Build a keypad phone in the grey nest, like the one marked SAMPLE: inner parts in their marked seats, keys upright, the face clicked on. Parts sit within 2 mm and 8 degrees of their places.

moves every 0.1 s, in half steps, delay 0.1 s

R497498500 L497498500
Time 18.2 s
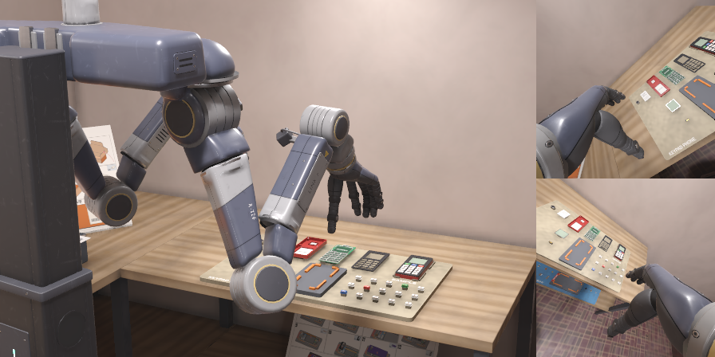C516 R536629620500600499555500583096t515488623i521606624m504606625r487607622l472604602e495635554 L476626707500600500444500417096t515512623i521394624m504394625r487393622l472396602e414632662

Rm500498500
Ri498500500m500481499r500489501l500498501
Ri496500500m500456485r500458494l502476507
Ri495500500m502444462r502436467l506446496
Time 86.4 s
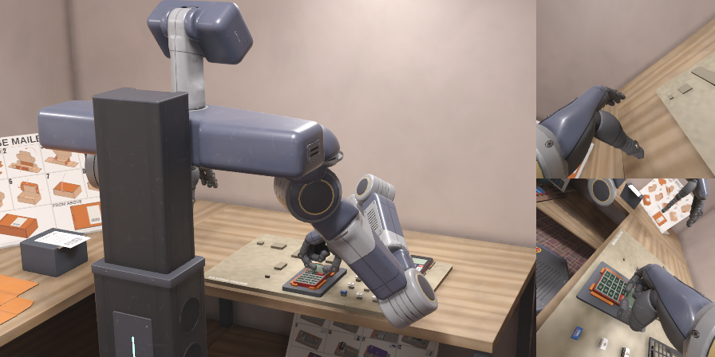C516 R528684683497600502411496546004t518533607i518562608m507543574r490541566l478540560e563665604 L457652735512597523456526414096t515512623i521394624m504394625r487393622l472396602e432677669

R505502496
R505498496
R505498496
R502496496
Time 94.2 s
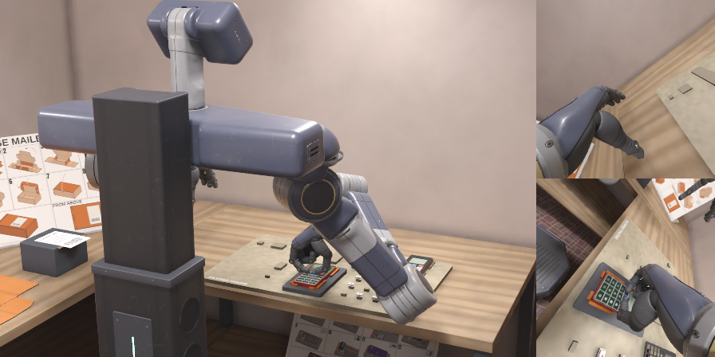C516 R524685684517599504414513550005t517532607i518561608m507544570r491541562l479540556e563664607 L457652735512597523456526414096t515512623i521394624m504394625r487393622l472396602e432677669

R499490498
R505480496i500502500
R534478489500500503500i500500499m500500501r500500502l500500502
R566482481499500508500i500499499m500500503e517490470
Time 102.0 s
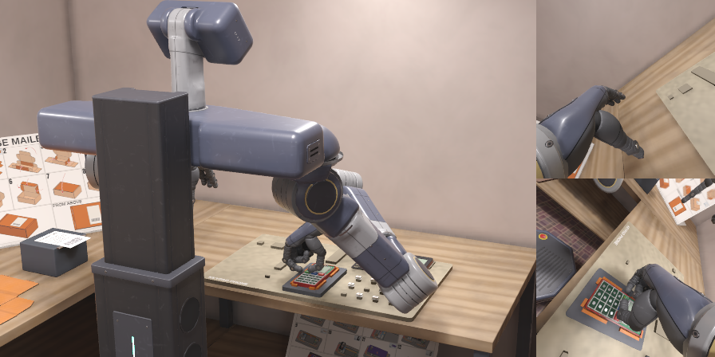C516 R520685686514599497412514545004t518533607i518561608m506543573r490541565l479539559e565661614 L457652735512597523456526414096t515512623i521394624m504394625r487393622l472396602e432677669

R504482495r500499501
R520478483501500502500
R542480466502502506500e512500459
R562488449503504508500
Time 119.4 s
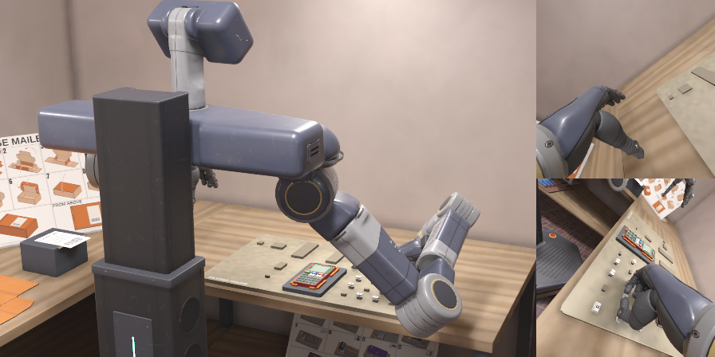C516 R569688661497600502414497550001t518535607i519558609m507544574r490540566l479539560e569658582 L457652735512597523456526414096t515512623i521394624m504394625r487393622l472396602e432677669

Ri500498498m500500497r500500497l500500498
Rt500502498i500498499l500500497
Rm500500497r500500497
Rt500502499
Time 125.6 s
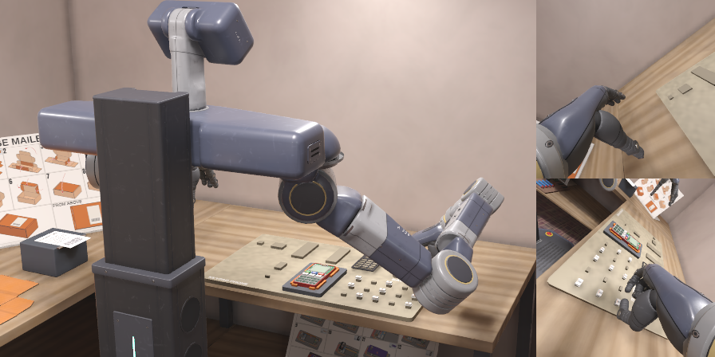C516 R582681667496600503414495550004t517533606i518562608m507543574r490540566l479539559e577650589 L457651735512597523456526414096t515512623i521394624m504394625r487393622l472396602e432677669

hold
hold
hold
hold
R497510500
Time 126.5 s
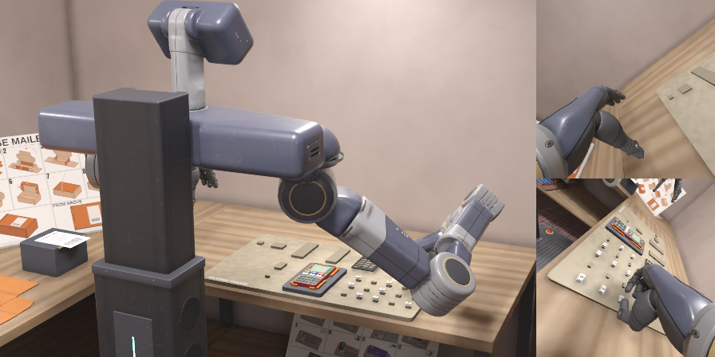C516 R582686667496600502414495550004t517533606i518562608m507543574r490540566l479539559e575652589 L457652735512597523456526414096t515512623i521394624m504394625r487393622l472396602e432677669

R499506498
hold
Rt500499501
Rt500503501i500496500
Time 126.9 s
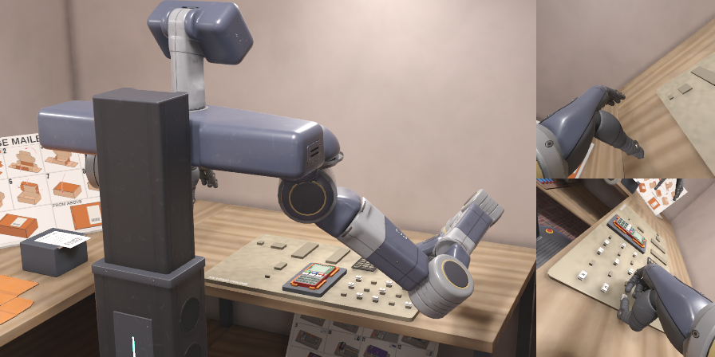C516 R582688667496600502414495550004t517533606i518562608m507543574r490540566l479539559e575652589 L457651735512597523456526414096t515512623i521394624m504394625r487393622l472396602e432677669

Rt500504501i500495500
Ri500495500
Ri500499500
R499502498i500500499
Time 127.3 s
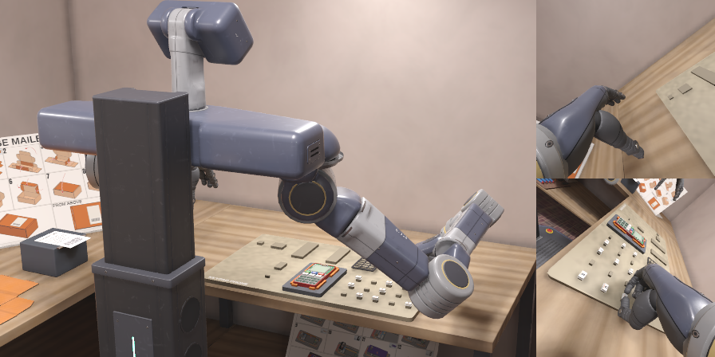C516 R582688667496600502414495550000t517537606i518558609m507543574r490540566l479539559e575652589 L457652735512597523456526414096t515512623i521394624m504394625r487393622l472396602e432677669

hold
Rt500501501
Rt500501501
hold
Rt500502501
Rt500502501
hold
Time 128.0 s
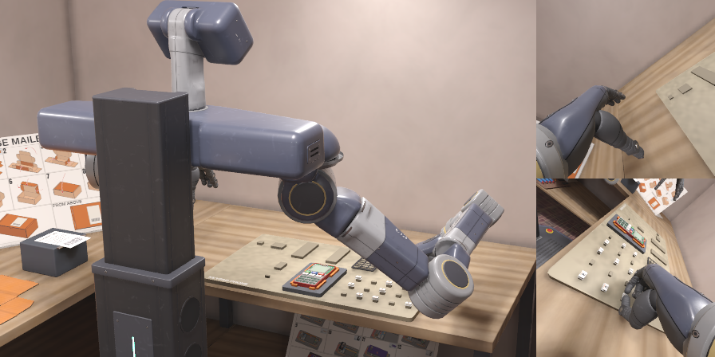C516 R582688667496600502414495550000t517541606i518560608m507543574r490540566l479539559e575652589 L457652735512597523456526414096t515512623i521394624m504394625r487393622l472396602e432677669

Rt500502501
Rt500498500
Rt501499500i501497499m500500498r500500498l500500499
Rm500500497l500500498
Rr500500497
Rm500500497l500500498
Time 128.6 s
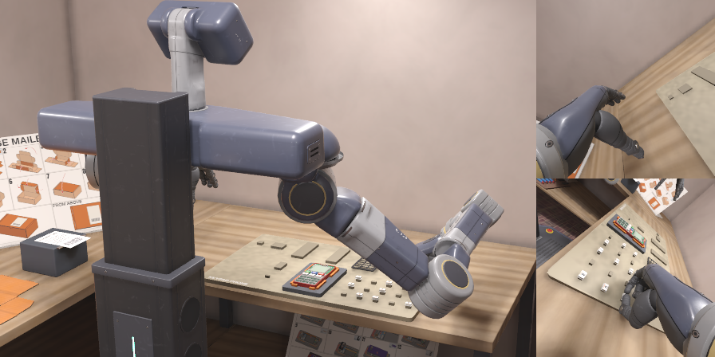C516 R582688667496600502414496550000t518541605i519558608m507544572r491540564l479539558e575652589 L457652735512597523456526414096t515512623i521394624m504394625r487393622l472396602e432677669

Rr499501498
R499498498i500499499
R499492498t500498501i500500499m500500501r500501500
R499482498t499494501i499502500m499500503r500500502l500500502
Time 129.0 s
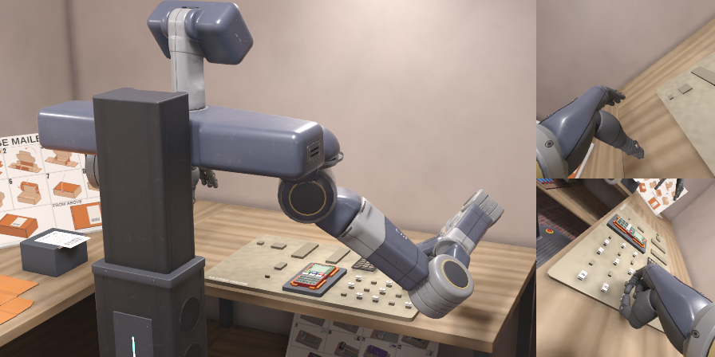C516 R582687667496600502414496550000t518541605i519557607m507544570r490541562l479539556e575652589 L457652735512597523456526414096t515512623i521394624m504394625r487393622l472396602e432677669

R497478500t499492501i499504501m499500504r500499503
R497478500m500500502r500499503
R497484500m500500502r500500502l500500502
R499490498
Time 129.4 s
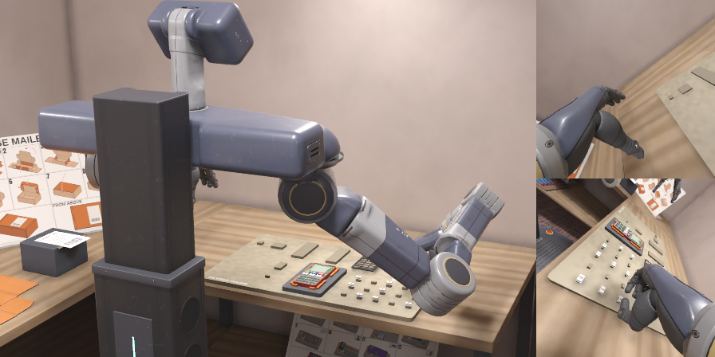C516 R582683667496600502414496551003t517533606i518561608m506543573r490540566l478539559e576651589 L457651735512597523456526414096t515512623i521394624m504394625r487393622l472396602e432677669

R499494498
hold
hold
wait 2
R497502500500504500500t501498500i500502500
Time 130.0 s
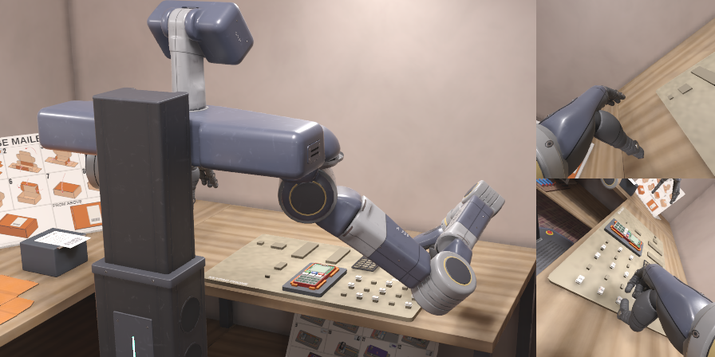C516 R582683667496600502414496550004t517533606i518561608m506543574r490540566l478539560e576651589 L457652735512597523456526414096t515512623i521394624m504394625r487393622l472396602e432677669

R499504498500510500500
R499508498500516500500
R499512498500520500500t500499500e490510483
R499514498499514498500
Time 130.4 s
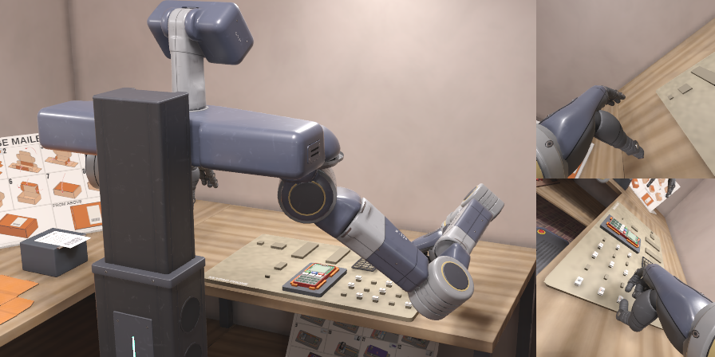C516 R582685667496600503420495560007t518531606i518563608m506543574r490540566l478539560e574653587 L457652735512597523456526414096t515512623i521394624m504394625r487393622l472396602e432677669

R499516498
R497514500500502500500
R497508500
hold
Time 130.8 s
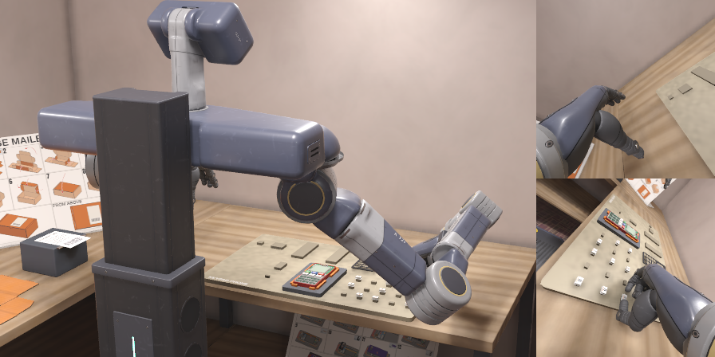C516 R582688667497600502422496562007t518531606i518563608m506543574r490540566l478539560e573654586 L457652735512597523456526414096t515512623i521394624m504394625r487393622l472396602e432677669

R499500498
Rt500504500i500495500
Rt500505500
Ri501495500
Ri501494500
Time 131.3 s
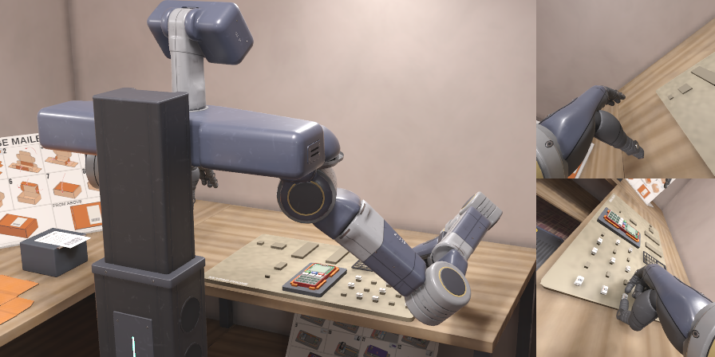C516 R582688667497600502422496562001t518534606i518559608m506543574r490540566l478539560e573654586 L457652735512597523456526414096t515512623i521394624m504394625r487393622l472396602e432677669

Rt500498500i500498499
Rt500499499i500498498m500500498r500500498l501500498
Rm500500497r500500497
Rt500503499i500498499m500500497l501500497
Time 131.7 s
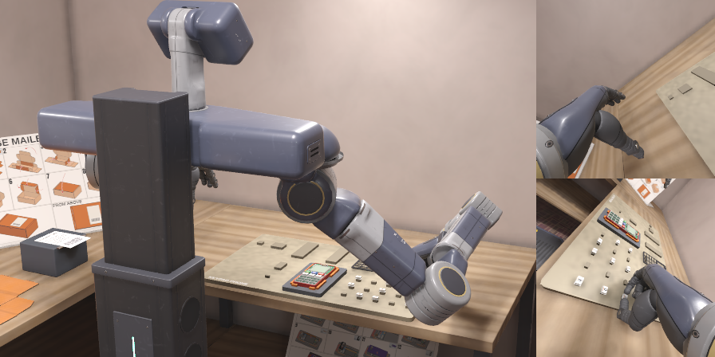C516 R582688667497600502422496562002t518533606i518557608m506543573r490540565l479539559e573654586 L457652735512597523456526414096t515512623i521394624m504394625r487393622l472396602e432677669

Rm500500497r500500497
Rr500501498
Rt500502499l500500499
R497498500
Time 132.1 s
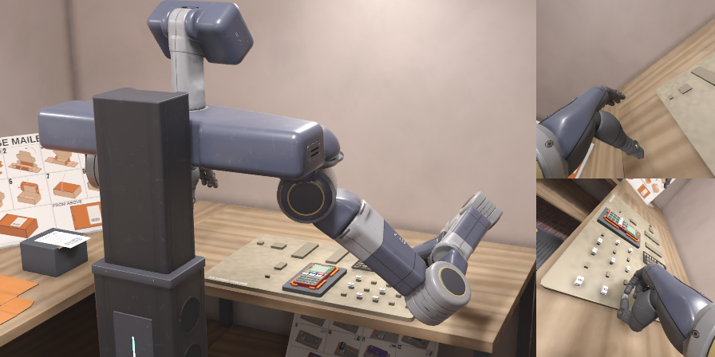C516 R582688666497600502422496562001t518534606i518558608m506544570r490541562l479539556e573654586 L457651735512597523456526414096t515512623i521394624m504394625r487393622l472396602e432677669

R497490500
R496480501
R484468502502500499500
R466460505500498497500
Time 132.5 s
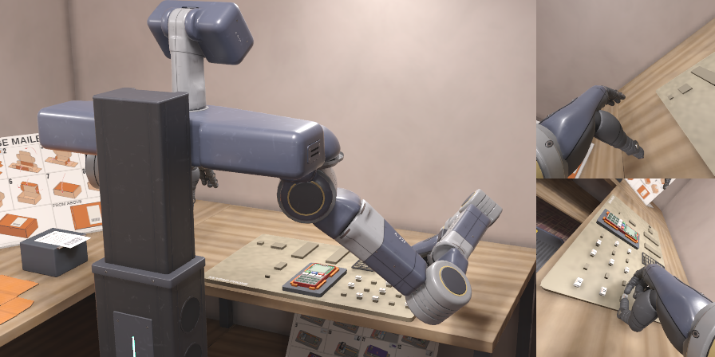C516 R582685667497600502422496562001t518534606i518558608m506543570r490541562l479539556e574653586 L457652735512597523456526414096t515512623i521394624m504394625r487393622l472396602e432677669

R434470509500496493500
R405486516500494490500e488514501
R390496519500492490500e488516507
R389498518500492490500
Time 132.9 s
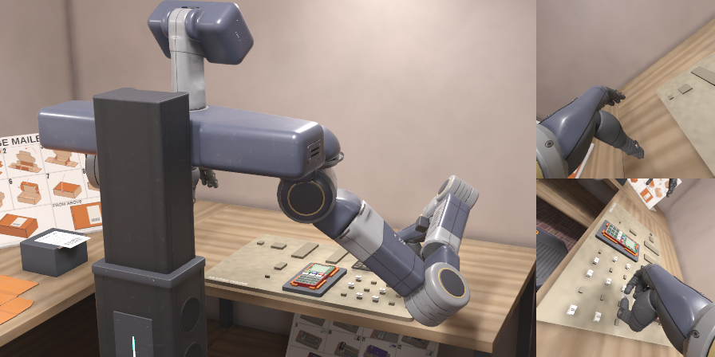C516 R566680670503600502419501559001t518534606i518558608m506543570r490541562l479539556e572656586 L457651735512597523456526414096t515512623i521394624m504394625r487393622l472396602e432677669

R389500518500492490500
R389500518500492490500
R391498518500494490500e499504543
R396498517500494490500e504498549
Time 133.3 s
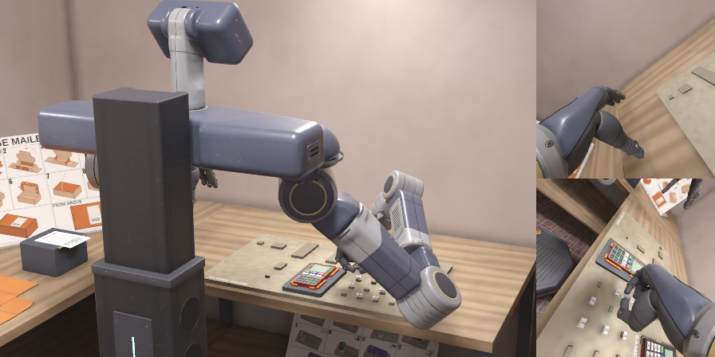C516 R542680674511599502416508554001t518534606i518558608m506543570r490541562l479539556e570658594 L457652735512597523456526414096t515512623i521394624m504394625r487393622l472396602e432677669

R418502514500494493500
R443504507499496496500
R468504504500498497500
R486504501
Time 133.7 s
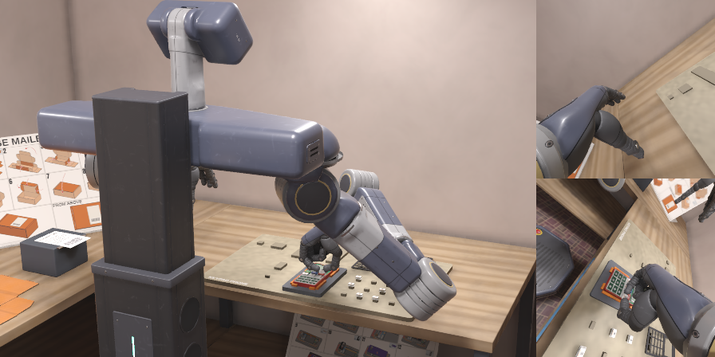C516 R526681677516599502415513551001t518534606i518558608m506543570r490541562l479539556e570658601 L457652735512597523456526414096t515512623i521394624m504394625r487393622l472396602e432677669

R494504499
hold
hold
hold
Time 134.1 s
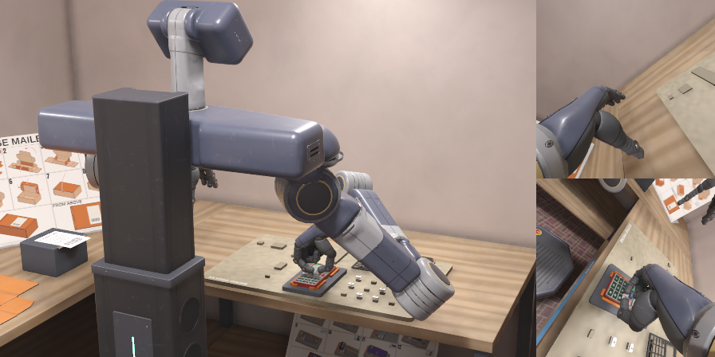C516 R526682677516599503415513551001t518534606i518558608m506543570r490541562l479539556e570659601 L457652735512597523456526414096t515512623i521394624m504394625r487393622l472396602e432677669

hold
R499508498497502500500
R500516497494502502500
R498514497496502501500
R498508497
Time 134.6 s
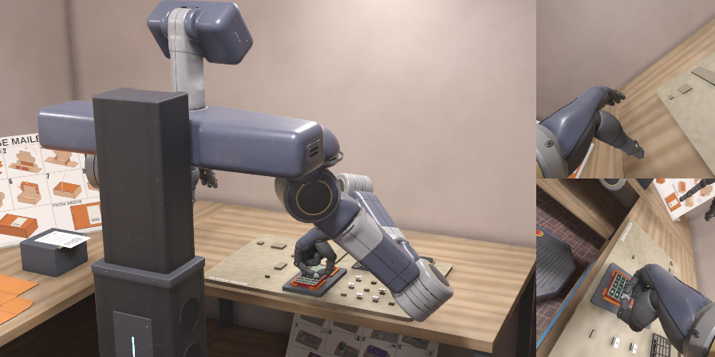C516 R526684677516599499416514552001t518534606i518558608m506543570r490541562l479539556e569660601 L457652735512597523456526414096t515512623i521394624m504394625r487393622l472396602e432677669

R495504496
R493500498
Rt500501500i500499500
Rt500499500i500501500
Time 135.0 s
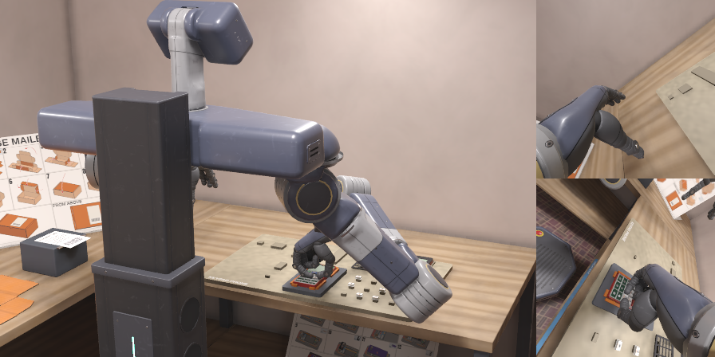C516 R525685676516599499416514552001t517534606i518558608m506543570r490541562l479539556e569660601 L457652735512597523456526414096t515512623i521394624m504394625r487393622l472396602e432677669

Rt500498500i500503500
Rt500497500
R499500498t500499500i499503500m500500502r500500502l500500501
Rt500501500l500500502
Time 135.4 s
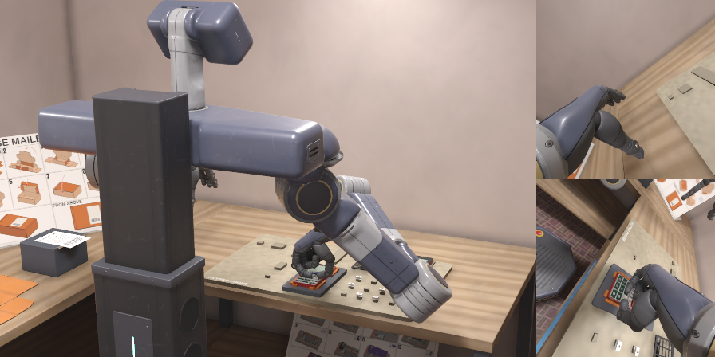C516 R525685676516599499416514552005t517531606i518560608m506543570r490541562l479539556e569660601 L457652735512597523456526414096t515512623i521394624m504394625r487393622l472396602e432677669

Ri500501500m500500502
Rt500501500m500500502r500500502l500500502
Rm500500502
Rr500499501
R499498498
R500490497
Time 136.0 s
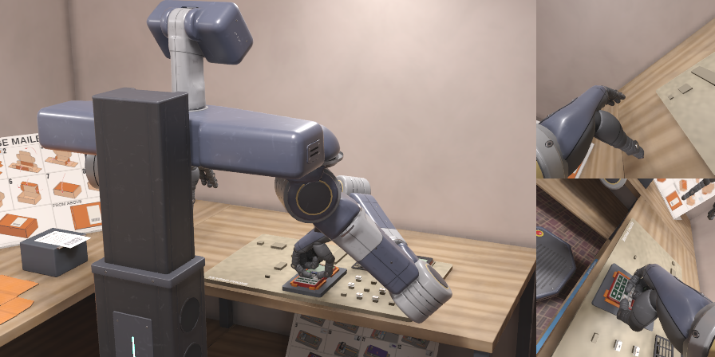C516 R525685677516599499416514552004t518533606i518561608m506543573r490540565l478539559e569660601 L457652735512597523456526414096t515512623i521394624m504394625r487393622l472396602e432677669

R505480496
R530478487501500504500m500500501r500500501
R560480480501498512500
R586488471501498514500
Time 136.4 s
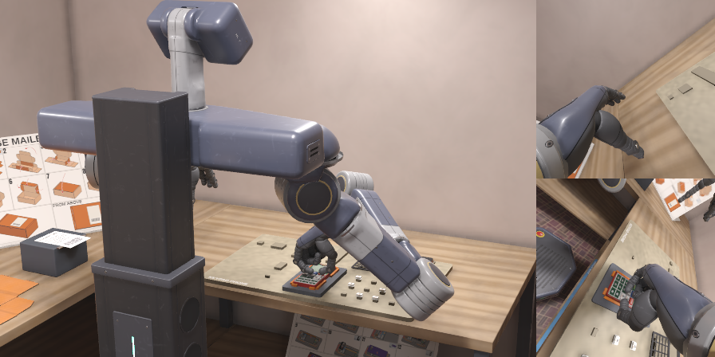C516 R529681675514599500415512552004t518533606i518561608m506543574r490540565l478539559e570659597 L457652735512597523456526414096t515512623i521394624m504394625r487393622l472396602e432677669

R601496468504500515500l501500501e502494442
R604500465502500516500
R598500467501498514500
R577502476501498512500
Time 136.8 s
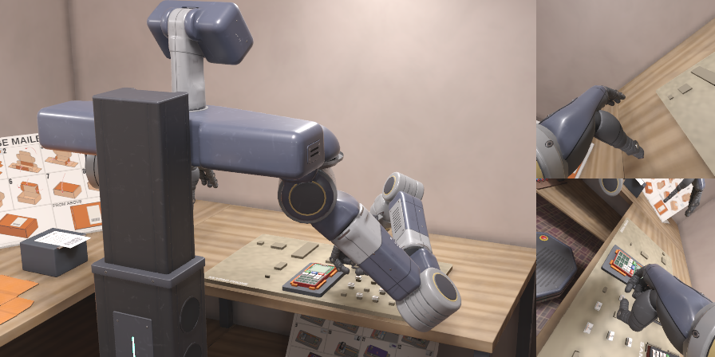C516 R551680668501600502414500551004t518533606i518561608m506543574r490540566l479539560e570658586 L457651735512597523456526414096t515512623i521394624m504394625r487393622l472396602e432677669

R551506485500500507500
R527508490500500503500
R509506496
R502504499
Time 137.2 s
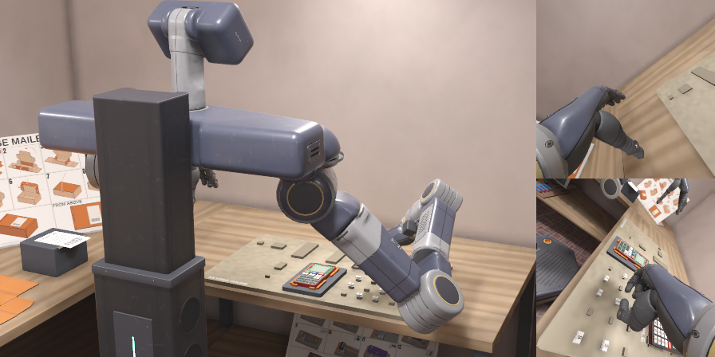C516 R561682665496600502414495551004t518533606i518561608m506543574r490540566l479539560e570658584 L457652735512597523456526414096t515512623i521394624m504394625r487393622l472396602e432677669

hold
hold
hold
hold
R496508498
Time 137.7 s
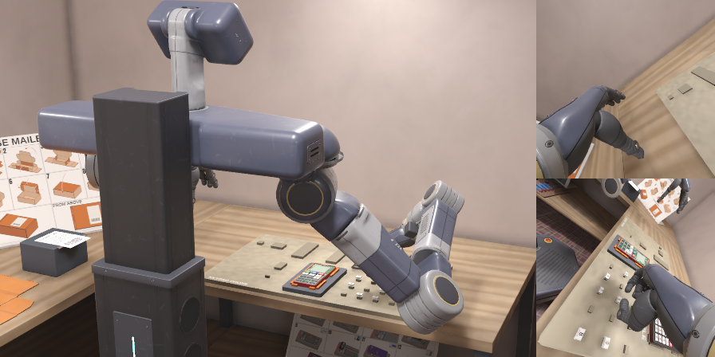C516 R561682665496600502414496551004t518533606i518561608m506543574r490540566l479539560e570658584 L457652735512597523456526414096t515512623i521394624m504394625r487393622l472396602e432677669

R496520498500498500500
R499524498
R499522498
R499514498
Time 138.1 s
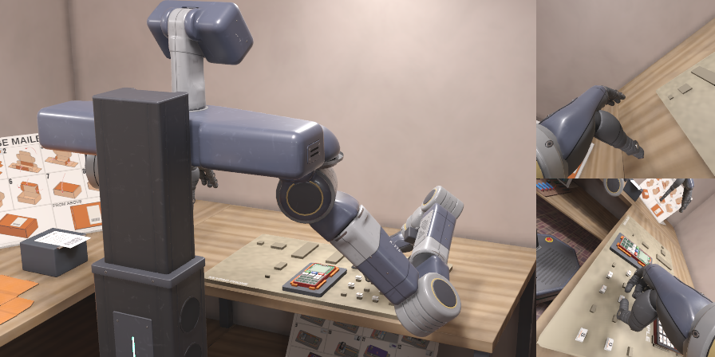C516 R561686665496600502413496550004t518533606i518561608m506543574r490540566l479539560e568659584 L457652735512597523456526414096t515512623i521394624m504394625r487393622l472396602e432677669

R499506498
R499502498e503496498
hold
hold
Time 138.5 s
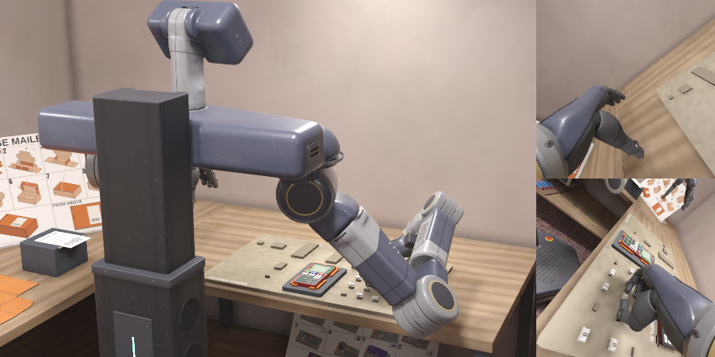C516 R561688665496600502413496550004t518533606i518561608m506543574r490540566l479539560e568659584 L457652735512597523456526414096t515512623i521394624m504394625r487393622l472396602e432677669

Rt500504500i500495500
Rt500505500
Rt500504500i501495500
Rt500499500i500499499
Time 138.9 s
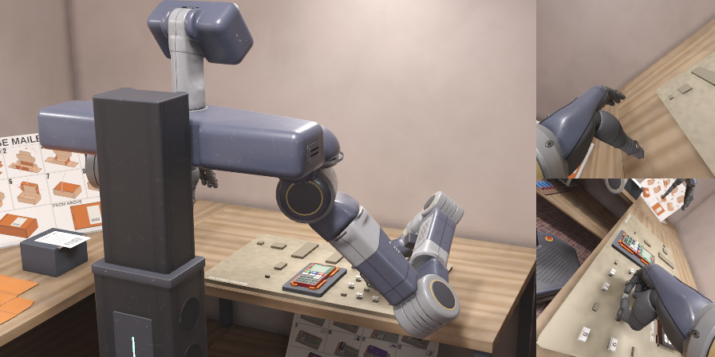C516 R561688665496600502413496550001t517535607i518559609m506543574r490540566l479539560e568659584 L457652735512597523456526414096t515512623i521394624m504394625r487393622l472396602e432677669

Rt500500499i500497498m500500499r500500498l500500499
Rm500500497r500500497l500500497
Rt500502499
Rm500500497r500501498
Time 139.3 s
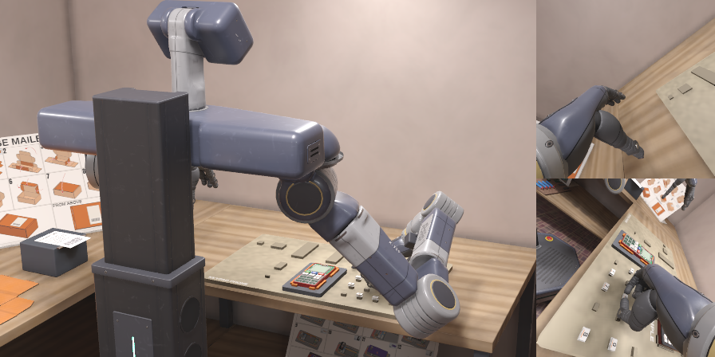C516 R561688665496600502413496550001t517534606i518558608m506543572r490540564l479539558e568659584 L457652735512597523456526414096t515512623i521394624m504394625r487393622l472396602e432677669

Rr500501498l500500499
hold
R497492500
R497482500
R490468503
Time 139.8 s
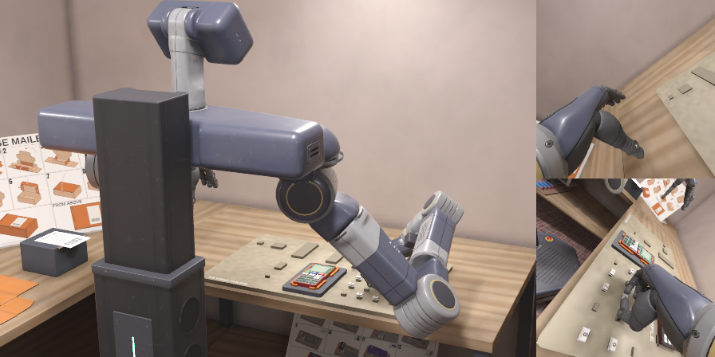C516 R561687665496600502413496550001t517534607i518558608m506543570r490541562l479539556e569659584 L457652735512597523456526414096t515512623i521394624m504394625r487393622l472396602e432677669

R475460506500500497500
R443470517501500492500
R416486528500502487500e501502524
R402494533499502486500e502502536
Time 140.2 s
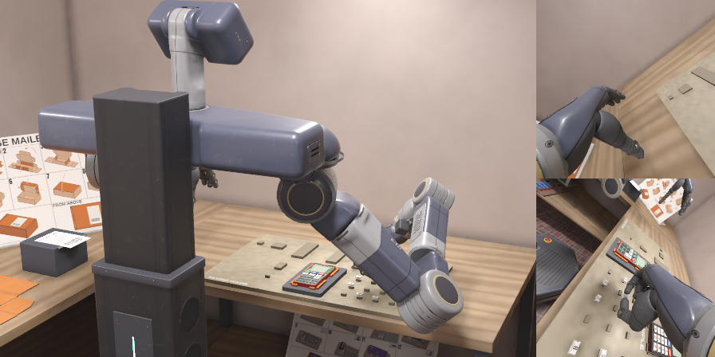C516 R552681668501600502413499550001t517534607i518558608m506543570r490541562l479539556e570658587 L457651735512597523456526414096t515512623i521394624m504394625r487393622l472396602e432677669

R398496533502500486500e502504546
R399500532502500486500e502502556
R407500529500500487500
R428502521500500490500
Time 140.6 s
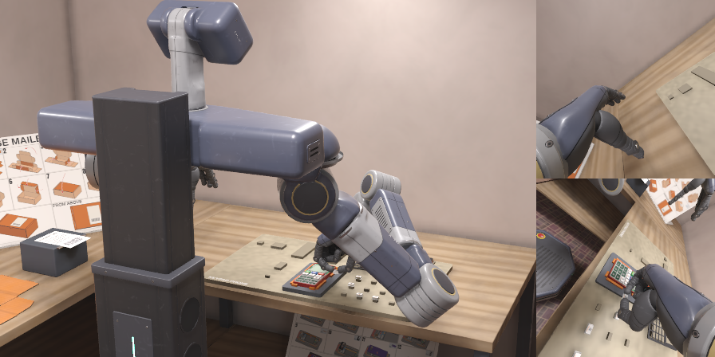C516 R531680676512599502414509550001t517534607i518558608m506543570r490541562l479539556e570658600 L457652735512597523456526414096t515512623i521394624m504394625r487393622l472396602e432677669

R451502514502502493500
R473504507
R488506501
R497504500
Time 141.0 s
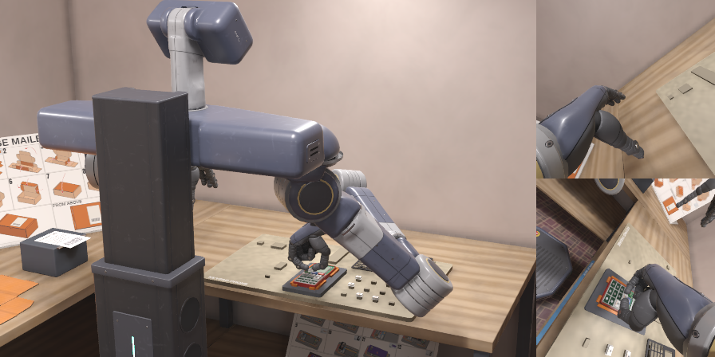C516 R522681679516599503415513551001t517534607i518558608m506543570r490541562l479539556e569659604 L457652735512597523456526414096t515512623i521394624m504394625r487393622l472396602e432677669

hold
hold
hold
hold
R499508498490500503500
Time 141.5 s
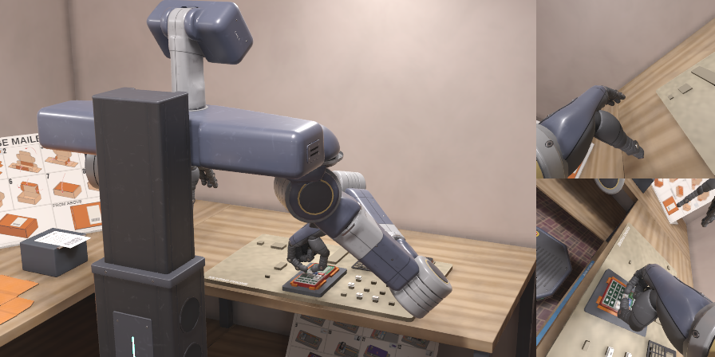C516 R522682679516599503415512551001t517534607i518558608m506543570r490541562l479539556e569659604 L457652735512597523456526414096t515512623i521394624m504394625r487393622l472396602e432677669

R499516498484502505500
R500514500488502504500
R499508498
R495504496
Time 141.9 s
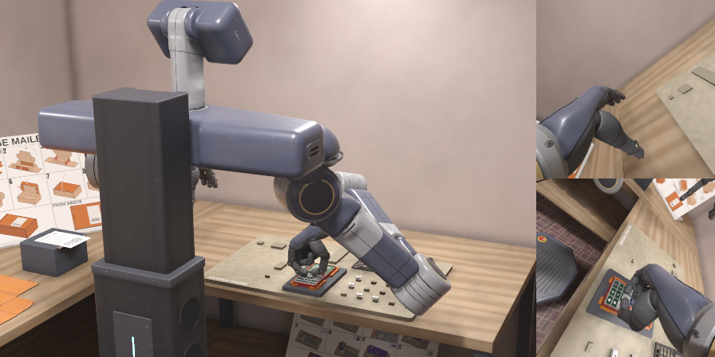C516 R522684679513599494415514551001t517534607i518558608m506543570r490541562l479539556e569659607 L457652735512597523456526414096t515512623i521394624m504394625r487393622l472396602e432677669

R492500496i500499500m500500499
Rt500501500m500500499
Rt500499500i500501500m500500501
Rt501498500i500503500m500500501
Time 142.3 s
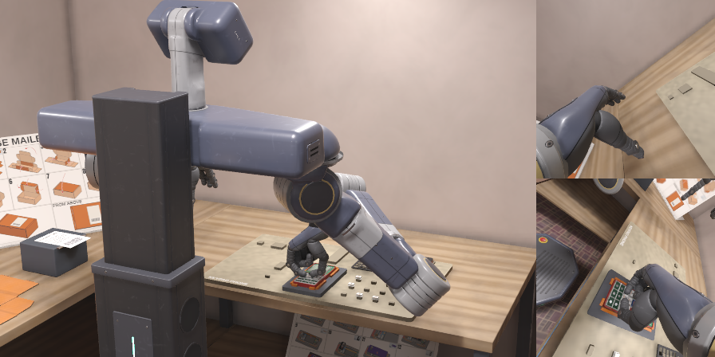C516 R521685678513599495415514551001t517534607i518558608m507543569r490541562l479539556e569659607 L457652735512597523456526414096t515512623i521394624m504394625r487393622l472396602e432677669

Rt500498500
Rt500499500i499503500m500500501r500500501l500500501
R499500498m500500502r500500502l500500502
hold
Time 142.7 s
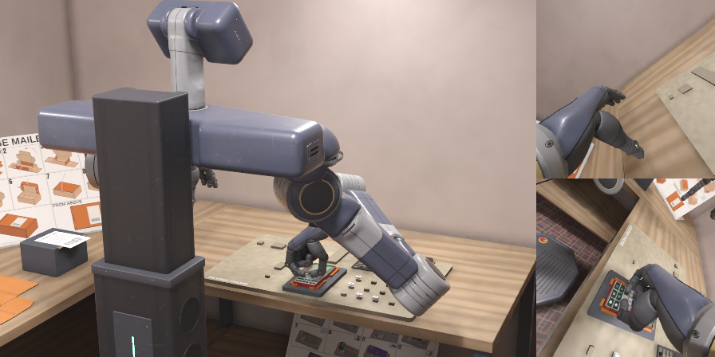C516 R521685678513599495415514551004t517532607i518561608m507543571r490541562l479539557e569659607 L457652735512597523456526414096t515512623i521394624m504394625r487393622l472396602e432677669

Rm500500502r500500502l500500502
Rm500500502r500500502
hold
R499498498
R500488497
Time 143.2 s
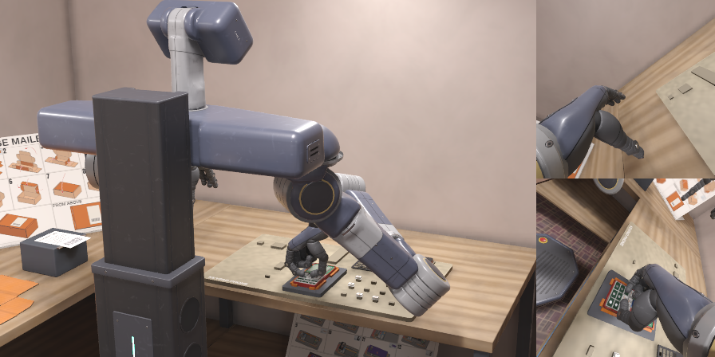C516 R521685678513599494415514551005t517532607i518562608m507543574r490541565l478539559e569659607 L457652735512597523456526414096t515512623i521394624m504394625r487393622l472396602e432677669

R507478500501500502500r500499500
R536478505503500508500
R573482511506500511500r500500501
R598490515506498515500
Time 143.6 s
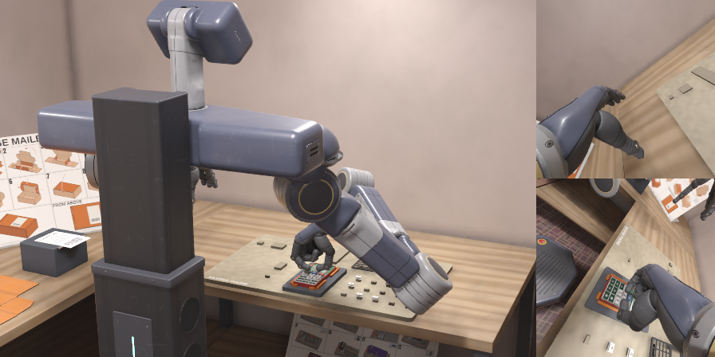C516 R529680680509600497415509551005t517532607i518562608m507543574r490540565l478539559e571658604 L457652735512597523456526414096t515512623i521394624m504394625r487393622l472396602e432677669

R605498517508498517500e513490473
R588502515508500514500e510490483
R562504509506500511500e507494492
R534506505
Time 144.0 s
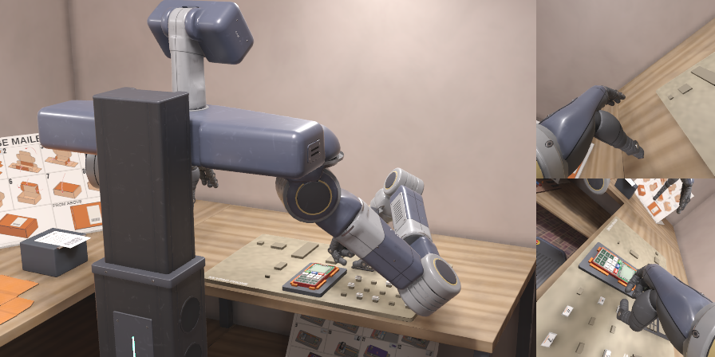C516 R548681683497600502414497551005t517532607i518562608m507543574r490541566l478539559e572656600 L457652735512597523456526414096t515512623i521394624m504394625r487393622l472396602e432677669

R514508502501500502500
hold
hold
hold
